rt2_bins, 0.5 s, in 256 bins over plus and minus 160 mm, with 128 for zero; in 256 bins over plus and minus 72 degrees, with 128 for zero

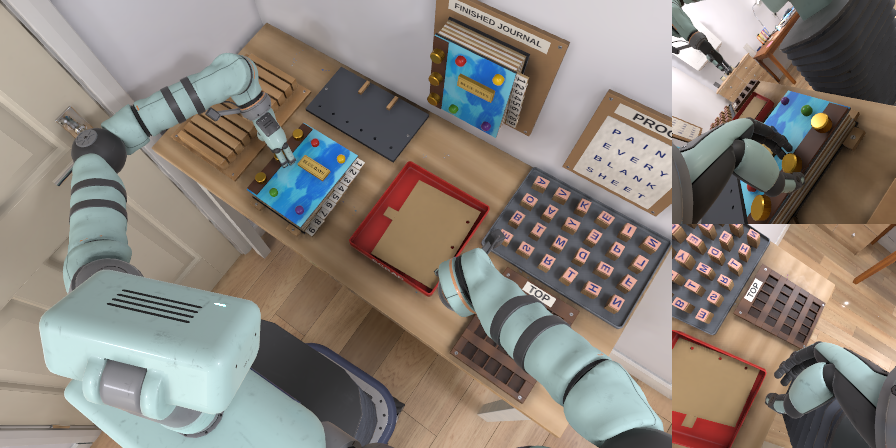R 394 -161 162, 29 65 -71, -28 -65 -71, 20, tips 13 23 104, 20 56 105, 5 56 105. L 486 279 59, -1 1 -100, 27 96 0, 29, tips 13 -19 104, 20 -61 105, 6 -60 105. Base. Camera 163 -223 1029, 24 29 -92, 54 -83 -12

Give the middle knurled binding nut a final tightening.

0 127 128 128 128 128 128 191 128 128 128 128 128 128 128 128 128 127 128 128 129 127 232 167 128 128 128 128 129 128 128 128 128 128 128 128
